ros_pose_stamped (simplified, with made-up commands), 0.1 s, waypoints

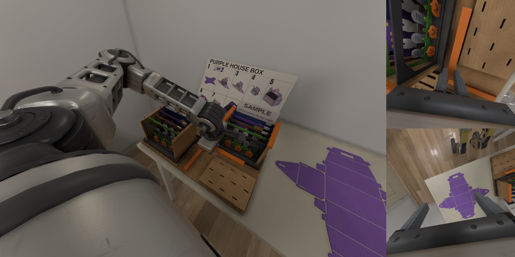R 342 -316 427, 0 0 -100, 0 100 0, 110. L 386 207 68, 31 3 -95, -94 -11 -31, 15. Base. Head 43 45. Camera 99 56 483, 52 48 -71, 68 -73 0
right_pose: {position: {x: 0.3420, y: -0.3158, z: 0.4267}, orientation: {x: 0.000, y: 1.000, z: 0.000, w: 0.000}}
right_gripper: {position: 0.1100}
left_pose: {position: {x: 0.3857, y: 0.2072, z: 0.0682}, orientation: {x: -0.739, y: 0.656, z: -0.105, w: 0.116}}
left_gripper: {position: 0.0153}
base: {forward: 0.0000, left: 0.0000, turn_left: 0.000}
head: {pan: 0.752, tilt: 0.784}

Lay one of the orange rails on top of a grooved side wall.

right_pose: {position: {x: 0.3419, y: -0.3158, z: 0.4260}, orientation: {x: 0.000, y: 1.000, z: 0.000, w: 0.000}}
left_pose: {position: {x: 0.3550, y: 0.2157, z: 0.1532}, orientation: {x: -0.739, y: 0.655, z: -0.102, w: 0.118}}
left_gripper: {position: 0.0000}
base: {forward: -0.0007, left: 0.0000, turn_left: 0.000}
head: {pan: 0.742, tilt: 0.780}
